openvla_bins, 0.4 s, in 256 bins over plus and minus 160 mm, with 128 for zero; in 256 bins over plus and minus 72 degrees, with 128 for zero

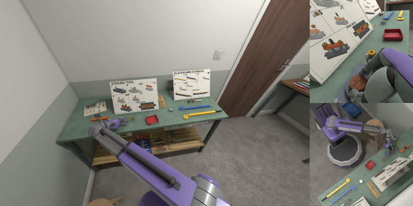R -328 151 904, -22 9 97, 95 -20 24, 14, tips 15 24 122, 15 71 123, 6 35 83, -8 30 75, -17 31 67. Base. Head -10 41. Camera 1544, 0 -76 -66

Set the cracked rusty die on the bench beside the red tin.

128 104 108 128 128 128 1 128 128 128 128 128 128 128 127 124 128 127 124 128 127 124 128 128 128 128 128
